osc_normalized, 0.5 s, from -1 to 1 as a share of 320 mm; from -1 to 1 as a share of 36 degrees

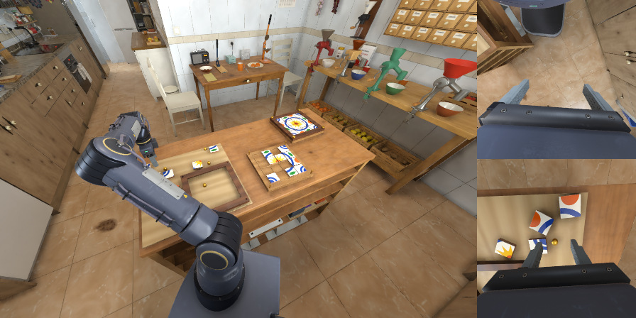R 497 -520 88, -1 0 -100, 62 -79 -1, 56. L 406 184 323, 0 0 -100, 0 100 0, 110. Base. Head -79 47. Camera -12 -79 666, 13 -67 -73, -98 -20 0

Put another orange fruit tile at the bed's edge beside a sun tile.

[0.213, 0.035, -0.101, -0.005, -0.003, 0.024, -0.02, 0.000, 0.000, 0.000, 0.000, 0.000, 0.000, -1.00, 0.000, 0.000, 0.000, 0.000, 0.000]
